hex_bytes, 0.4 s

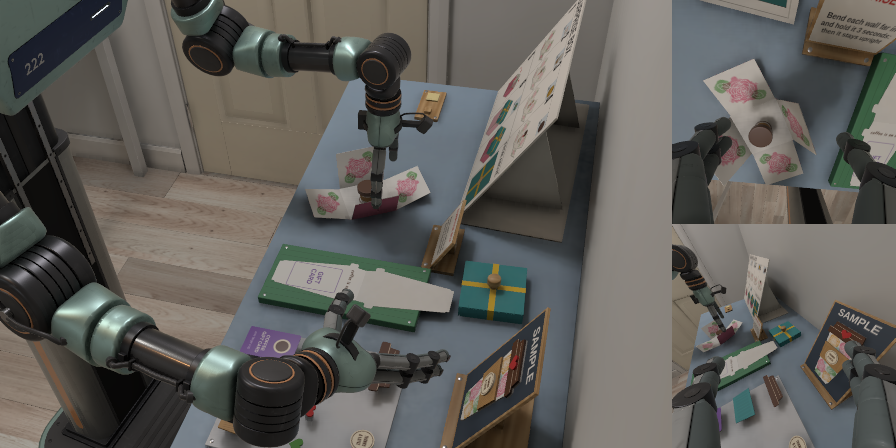R 16 803 633, 55 44 71, 74 13 -66, 126, tips 0 -75 146, 12 74 147, -12 74 147. L 22 942 1093, -4 100 -3, -18 -3 -98, 116, tips 0 67 145, 12 -65 147, -12 -66 147. Base. Camera 1795, -4 69 72, 100 6 0

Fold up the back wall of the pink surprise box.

8027FF804800800800000800800800800800800800800800874715830779791D18130800800800800800800800800800800800800
